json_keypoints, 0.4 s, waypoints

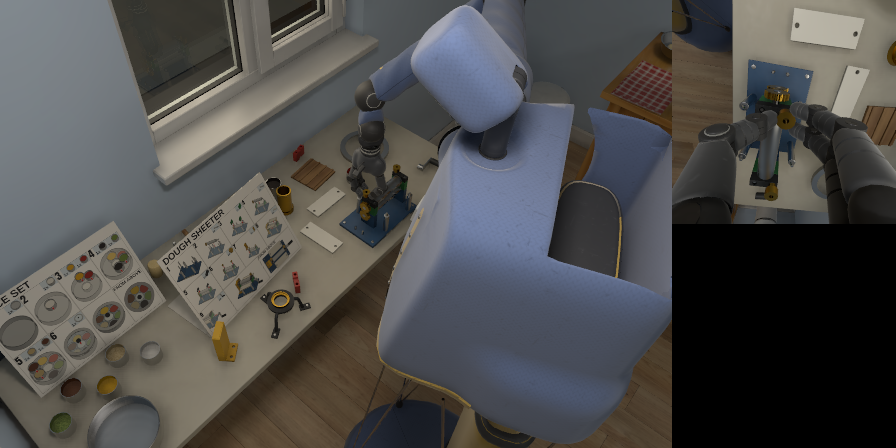R 402 -541 159, 1 0 -100, 96 -27 1, 14, tips 0 -19 177, 15 17 178, -15 17 178. Base. Camera 46 692 1523, 23 -60 -77, -93 -35 0
{"arm": {"points": [401.5, -540.3, 279.1, 385.7, -536.2, 158.9, 418.6, -545.3, 159.2], "thumb": [0.0, -19.4, 176.6], "index": [15.2, 17.0, 177.5], "middle": [-15.2, 17.4, 178.2]}, "base": [0.0, 0.0, 0.000]}

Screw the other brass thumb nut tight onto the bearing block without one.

{"arm": {"points": [402.4, -540.3, 278.5, 391.6, -529.4, 158.4, 414.5, -552.1, 158.6], "thumb": [0.0, -17.9, 175.5], "index": [15.2, 17.2, 176.4], "middle": [-15.2, 16.5, 178.0]}}
